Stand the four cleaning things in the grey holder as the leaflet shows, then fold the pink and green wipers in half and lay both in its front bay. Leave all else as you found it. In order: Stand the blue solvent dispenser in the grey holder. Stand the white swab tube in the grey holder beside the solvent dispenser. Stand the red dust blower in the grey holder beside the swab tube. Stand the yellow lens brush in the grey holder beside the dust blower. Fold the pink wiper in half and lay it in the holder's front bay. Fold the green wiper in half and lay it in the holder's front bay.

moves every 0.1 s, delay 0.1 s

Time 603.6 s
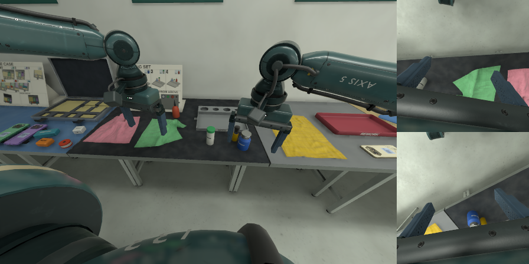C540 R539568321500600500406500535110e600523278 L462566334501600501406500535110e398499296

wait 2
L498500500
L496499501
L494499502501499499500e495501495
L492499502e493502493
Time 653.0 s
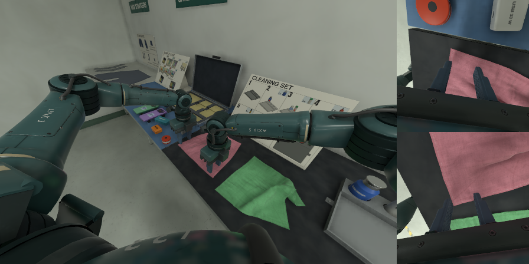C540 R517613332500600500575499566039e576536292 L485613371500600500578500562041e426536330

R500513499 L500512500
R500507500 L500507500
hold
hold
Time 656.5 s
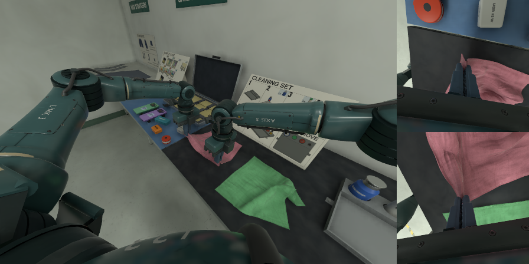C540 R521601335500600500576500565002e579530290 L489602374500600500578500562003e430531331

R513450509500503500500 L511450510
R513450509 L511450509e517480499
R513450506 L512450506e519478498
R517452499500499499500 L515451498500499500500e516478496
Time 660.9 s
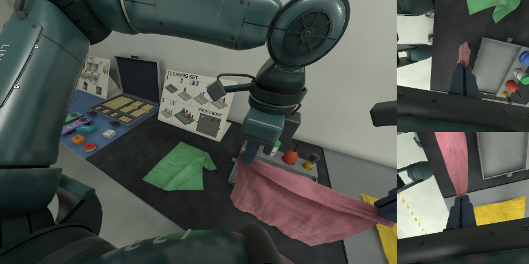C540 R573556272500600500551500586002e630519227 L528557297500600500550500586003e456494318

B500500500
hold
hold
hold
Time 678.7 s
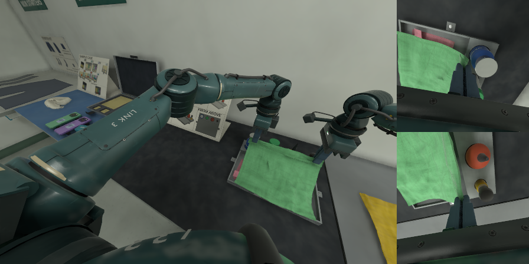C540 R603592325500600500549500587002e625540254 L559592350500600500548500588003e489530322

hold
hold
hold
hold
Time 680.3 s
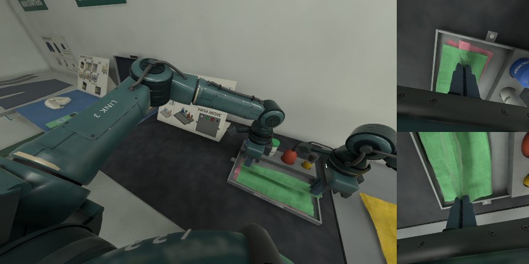C540 R590604301500600500548499588002e631544238 L546604326501600500548500588003e474527329

R494514488 L494515488e500501500
R494515489 L494515489e501501500
R495513490 L495513490e502503500
R496510492 L496511493e499504501
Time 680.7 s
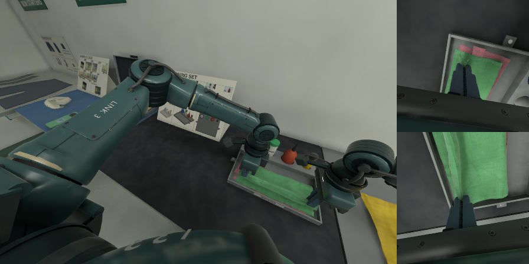C540 R588609297501600500548500588002e632546236 L544609321500600500548500588003e474528329

R498506496 L498506496e501502500
Le501501500
hold
R500500500
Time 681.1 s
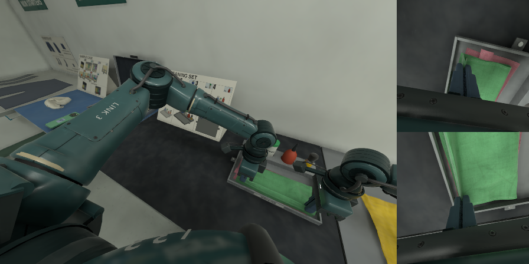C540 R587612295501600500548499587002e632547235 L543612319500600500548500588003e474529329

hold
R500500500500500500520 L500500500501500500520
hold
L500500500500500500500
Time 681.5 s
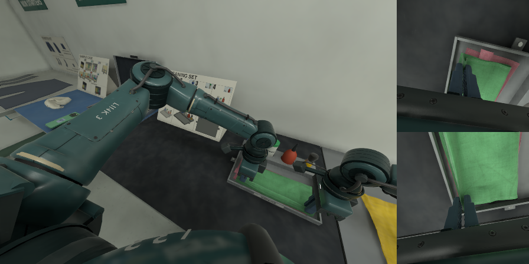C540 R587612295500600500548500588016e632547235 L543612319500600500548499588012e474529329

hold
hold
hold
R500498500 L500497500
R500492500 L500492500
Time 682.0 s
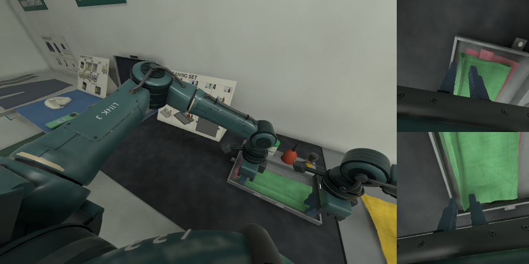C540 R587612295500600500548500587022e632547235 L543612319500600500548500588023e474529329

R500483500 L500484500
R501473500 L500474500
R502466499500500500540 L498466499500500500540
R504463496500500500540 L494462499500500500540
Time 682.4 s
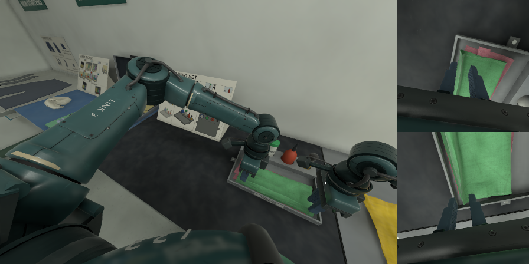C540 R587603294500600500548499588022e632543234 L543603319500600500548499588023e472523329

R509463491500500500540 L487462499500500500540e483477498
R515463484500500500540e504485477 L478463498500500500540e476476498
R519466480499500500540 L473466496500500501540e471479499
R520469479499500500540 L472469496499500501540e470483499
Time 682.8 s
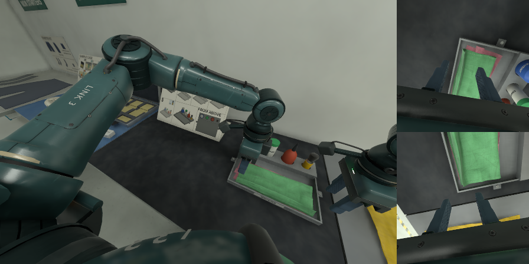C540 R591588290500600501548499588050e633538228 L537589318501600501548499588055e465516328

R517475482500500500540 L476475497499500500540
R511483488500500500540 L483483499500500500538
R506491494499500500533 L491490500
R503497498 L497496500
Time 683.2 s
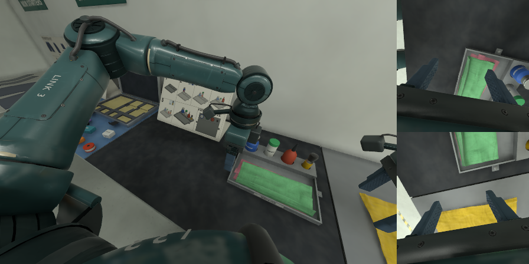C540 R598577283500600501548499588090e634536218 L526577317501600501548499588095e453510328

hold
hold
hold
R500500500
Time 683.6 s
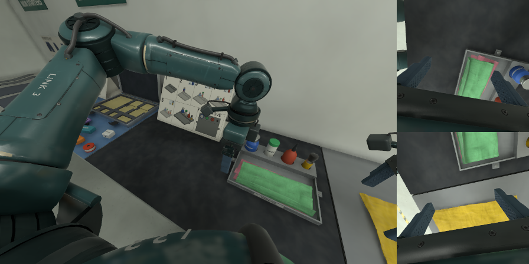C540 R599577282500600500548500588110e634536218 L526577317500600501548499588110e453510327

hold
hold
hold
hold
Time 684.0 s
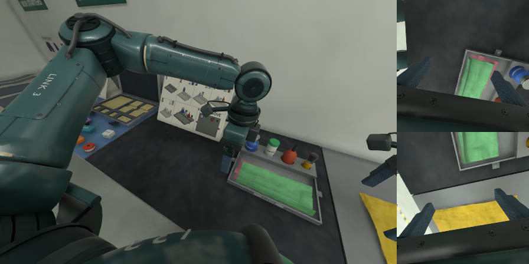C540 R599577282500600500548500588110e634536218 L526577317500600501548499588110e453510328

hold
hold
hold
hold
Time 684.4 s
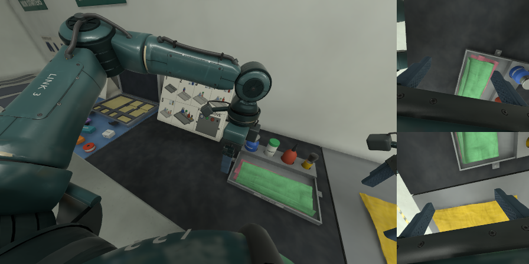C540 R599577282500600500548500588110e634536218 L526577317500600501548499588110e453510328

done
